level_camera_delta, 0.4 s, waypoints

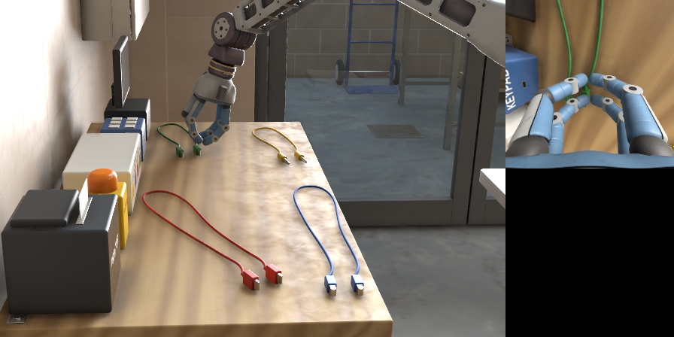R -112 505 1687, -30 95 -5, 89 30 34, 2, tips 18 -10 144, 18 7 143, -18 8 143, -18 -8 143. Base. Camera 536, 0 32 95, 100 -1 0

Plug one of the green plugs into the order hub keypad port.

R500504500500500500513t500494502i500508504m500508503r500492503 B500500500
